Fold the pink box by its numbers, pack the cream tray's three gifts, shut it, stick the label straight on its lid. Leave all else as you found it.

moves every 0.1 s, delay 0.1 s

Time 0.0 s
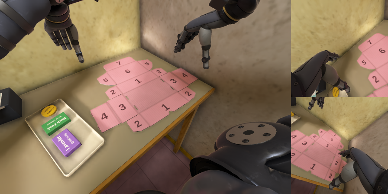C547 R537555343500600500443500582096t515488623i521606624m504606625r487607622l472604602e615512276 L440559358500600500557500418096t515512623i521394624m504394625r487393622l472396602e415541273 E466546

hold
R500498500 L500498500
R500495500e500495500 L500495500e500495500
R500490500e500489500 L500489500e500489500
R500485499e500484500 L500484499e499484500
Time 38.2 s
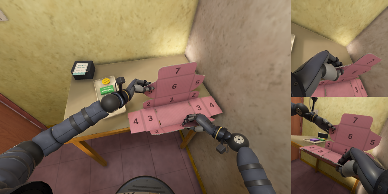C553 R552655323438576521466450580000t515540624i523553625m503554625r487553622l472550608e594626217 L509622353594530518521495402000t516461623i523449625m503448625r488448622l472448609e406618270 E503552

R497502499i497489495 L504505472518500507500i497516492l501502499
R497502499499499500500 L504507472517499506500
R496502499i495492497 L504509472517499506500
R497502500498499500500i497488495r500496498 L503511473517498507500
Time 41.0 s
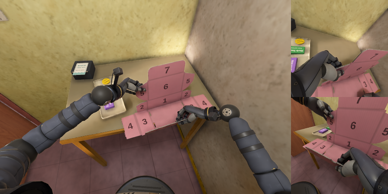C553 R544653326448581474448493585000t516541624i521554626m503554624r487552621l473550609e603622242 L498622355585551514528480406001t516463624i521447625m503447625r487447621l473449609e402612276 E503552

Lt500507500i500491500m500491500r500492500l499488500
L501499500t500508501i500488501m500489501r500492499l500485500
Li500492501m501492501r500491500
Li500496500m501496500
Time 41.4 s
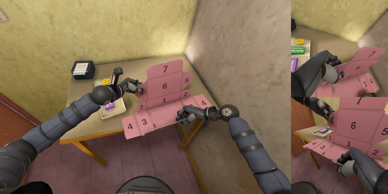C553 R544653326448581474448493585000t516541624i521554626m503554624r487553621l473550609e603622242 L498622355584552514528480406019t516470624i521436626m503436625r487439621l472435609e402612276 E503552

L499500500
L496500500499501500500t499500500
L490500499498501501500t499500500
L476500497496501503500
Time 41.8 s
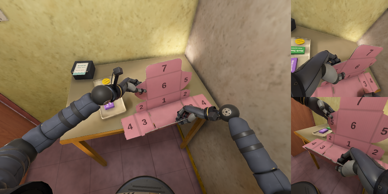C553 R544653326448581474448493585000t516541624i521554626m503554624r487553621l473550609e603622242 L497622354585552513527479406023t515472624i521434625m503434625r487434621l473432609e400611276 E503552

L464501497495502505500t500496500i500504500m501504500r500504500l500503501
L461502503494504507500t500495500i500505500m501505500r500505500l500504501
L466504511495507508500i500505500m500505500r500505500l500505500
L477508519498510509500t500496500i500505500m500504500r500503500l500504500
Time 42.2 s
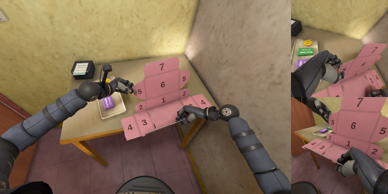C553 R544653326448582474448493585000t516541624i521554626m503554624r487553621l473550609e603622242 L483623355580559505525474407015t515468624i521438625m504438625r487438621l473436610e390601276 E503552

L489512523502512510500t500496499i499502499m500501500
L499516516507511509500t501487496i499507498m500503499
L506519506512510508500t500498500i500502500m500501500
L509520499515510507500t501494498i500504499m500502499
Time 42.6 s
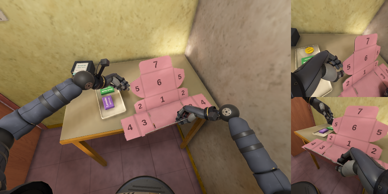C553 R544653325448581474448493585000t516541624i521554625m503554624r487553621l473550609e603622242 L478629361572570497513482402002t516459622i521444624m504441625r487440621l473439610e391599280 E503552

Rt502531483 L510521497515509507500t499507502i500497501m500499501
L510522497515509507500t499505502m500500501e504508496
L511521498516509507500
L510521497516509507500
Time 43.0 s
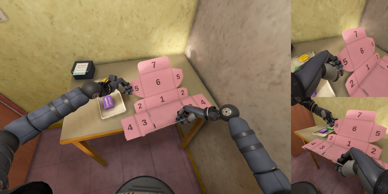C553 R544653326448581474448493585000t516541624i521554625m503554624r487553621l473550609e603622242 L482639361563577504499506400008t515464624i521442625m504442626r487440621l473439610e394602278 E503552

L511522496515509506500
L512522496514509506500m500502499
L512522497514509506500
L510517498511507505500
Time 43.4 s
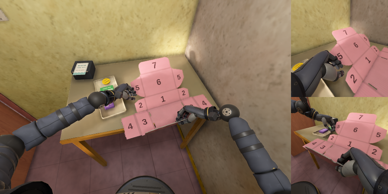C553 R544653326448582474448494585000t516541624i521554626m503553624r488552621l473550609e603622242 L486648360557581514484527405009t515465625i521442625m504441626r487440621l473439610e397607276 E503552

L506511498508505503500m501501499
L503505499504503502500
Lt501501500
hold
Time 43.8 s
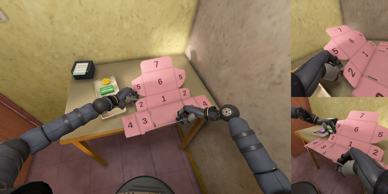C553 R544653326448581474448493585000t516541624i521554626m503553624r488552621l473550609e603622242 L488652360554582518476536410007t514464624i521442625m504442625r487440621l473439610e398609276 E503552

Lm500499501
L499499499t502502500
L491495497i501500500m499499501
L481491495
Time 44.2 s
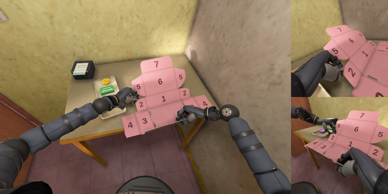C553 R544653326448581474448493585000t516541624i521554626m503554624r488552621l473550609e603622242 L488651359554582518476535410008t515464624i521442625m504441625r487440621l473439610e398609275 E503552

Rt501531484r500499500 L477490494
L478490493t499500500
L484492495t499499500i499500500
L490495497
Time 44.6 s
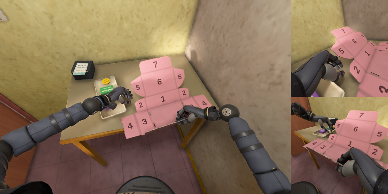C553 R544653326448581474448493585000t516541624i521554626m503554624r487552621l473550609e603622242 L478647357554582518477536409009t515466624i521442625m503441626r487440621l473439610e389602272 E503552

L496498499
hold
hold
L498498503495496496500t500509500i500491500m501492499r500492500l500493500
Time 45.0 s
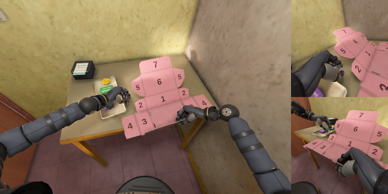C553 R544653326448581474448493585000t516541624i521554626m503554624r487552621l473550609e603622242 L477646356554582518477535409008t515465624i521442625m503441626r487440621l473439610e388601271 E503552

L497496505489492492500m501491499r500491500
L497495506487490490500m500493500l500493500
L498495506487490490500t500503500
L498495506486490491500
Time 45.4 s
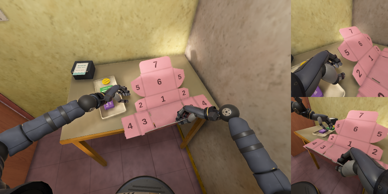C553 R544653326448581474448493585000t516541624i521554626m503554624r487552621l473550609e603622242 L476644358563577512493521402026t515473624i521433625m504432625r487432621l473430610e389602272 E503552

L498495506486491491500
L497495506487491490500e500497505
L497495506487491490500
L497495506487490491500
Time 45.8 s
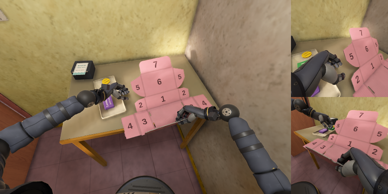C553 R544653326448581474448493585000t516541624i521554626m503554624r487552621l473550609e603622242 L475642361572569507508501400026t515474624i521433625m504432625r487432621l473430610e389601274 E503552

L498495505487490491500
Rt500531484i498480490m501493497 L498496505487491491500
L497496506487491491500
L497496506487491491500
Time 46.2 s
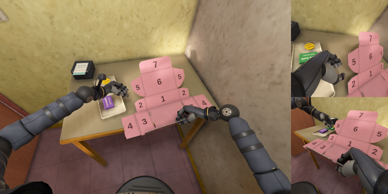C553 R544653326448581474448493585000t515541624i522554625m503554624r487553621l473550609e603622242 L475639363581559505521479405026t515474624i521433625m504432625r487432621l473430610e390602275 E503552

L498495505487491490500
Ri497482491 L498495505487490490500
L498496505487490491500
L498496505487491491500
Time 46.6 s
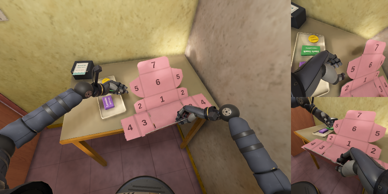C553 R544653326448582474448494585000t516541624i525553625m504554624r487553622l473550609e603622242 L474637365588548507530457415026t515474624i521433625m504432625r487432621l473430610e391602276 E503552

Ri495485493 L497495505487491491500
L497495505487491491500
L499496505488491491500
Ri497482492 L503496505489492492500
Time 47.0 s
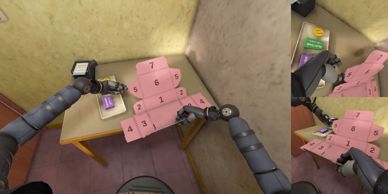C553 R544653326448582474447493585000t515541624i522553625m504554625r487553622l473550609e603622242 L473635367592538510533440427026t515474624i521433625m504432625r487432621l473430610e392603277 E503552

L508497506491493493500t500499500r500502500l500502500
Ri498481491l501499499 L517498508494496496500t500495499i500502499m500501499
L525499510t500498500i500502500m500502500
L529500511t500496499i500502500m500501500e520504517
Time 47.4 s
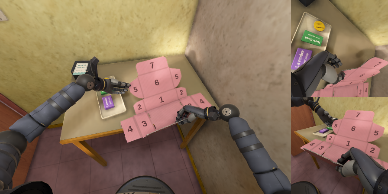C553 R544653326448582474447493585000t515541624i522553625m503554625r487553622l473550609e603622242 L480633371594531513533429438022t515471624i521434625m504433625r487433621l473432610e399605281 E503552

L529501510500499500500t501491498i500504500m500502500e520503516
L523500508t500502500i500499500m501500500e517503512
L515500505t500504501i500498500e513503507
L507500503
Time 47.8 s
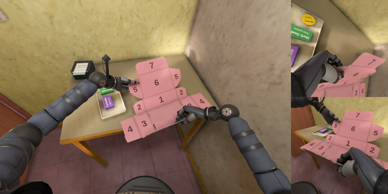C553 R544653326448581474448493585000t515541624i523553625m504554625r487553622l473550609e603622242 L490634375594531514533429438021t515470624i521435625m505434625r487433621l473432610e406607287 E503552

Lm499500500
Lm499500500
Lt500497500i500503500m500504500r500504500l500505500
Lt500496500m500505500r500505500
Li500504500m500505500r500505500l500506500
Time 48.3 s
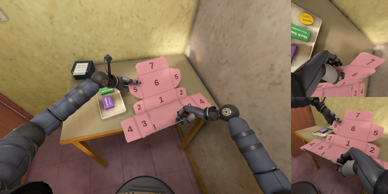C553 R544654326448581474448493585000t515541624i523553625m504554625r487553622l473550609e603622242 L490634375594531514533429438019t515470624i521435625m504436625r487436622l473435610e406607287 E503552

Lt500497500i500504500m500505500r500505500l500506500
Lt500497500i500504500m500505500r500505500l500506500
Rt502531484i497482491r501497499 Lt500497500i500504500m500505500r500505500l500506499
Lt499497500i500504500m500505500r500505500l500506499
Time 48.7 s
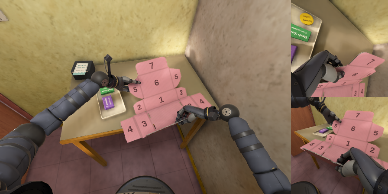C553 R544654326448581474448493585000t515541624i523553625m504554625r487553622l473550609e603622242 L490634375594531514533429438011t516467624i521440625m504442625r487441622l473441610e406607287 E503552

Lt499496500i500504500m500505500r500505500l500504500
Lt500496500i500504500m500505500r500505500
Lt500496500i500504500
Lt500501500i500504500m500500499r500501500
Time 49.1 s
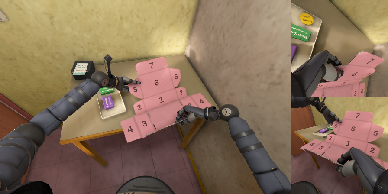C553 R544654326448581474447493585000t515541624i521553625m504554625r488553622l473550609e603622242 L490634375594532514533429438002t515463625i521445625m504448626r487448622l473447609e406607287 E503552

Lt501493498i500502499m500503499r501502499l500503500
Lt502479492i500508496m501506497r501504498
Lt504467484i499514493m501510495r501505498
Lt504466482i499516492m501511494r501505498l501502499
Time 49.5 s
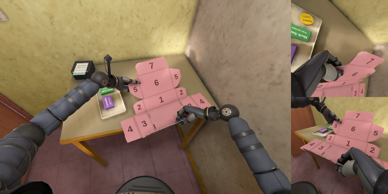C553 R544654326448581474447493585000t515541624i521553625m504554625r488553622l473550609e603622242 L490634375594532514533429438000t515461624i521448624m504448626r487449622l473449610e406607287 E503552

Ll501502499
Li501517492m501512494
Li503517492
Ll500501500
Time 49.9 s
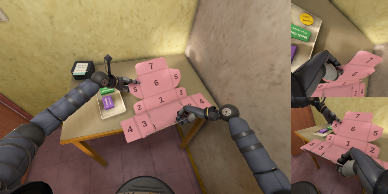C553 R544654326448581474447493585000t515541624i521553625m504554625r488553622l473550609e603622242 L490634375594532514533429438000t515460624i517448624m506449625r488449622l473450609e406607287 E503552

Li502514493m497510495
hold
Le508509496
Li503517492m502511494l501502499e516519491
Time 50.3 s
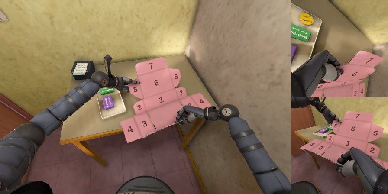C553 R544654326448581474447493585000t515541624i521553625m504554625r488553622l473550609e603622242 L490634375594532514533429437000t514460624i517448624m502449626r488450621l472451609e408608286 E503552

L501500500e521522489
Le524522490
Ll500501500e526520490
L501500500500500500500e528519490
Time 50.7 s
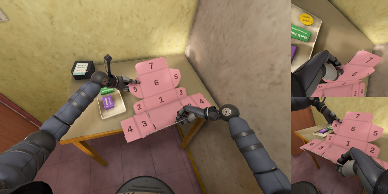C553 R544653326448581474447493585000t515541624i521553625m504554625r488553622l473550609e603622242 L490634375594532514533429438000t515460624i519448624m505449626r488450621l472451609e417617282 E503552

Le530517490
Le531515491
R500501499501500501500 L501498497501500500500e526513490
R501501497505501502500 L506491489508499501500e511512484
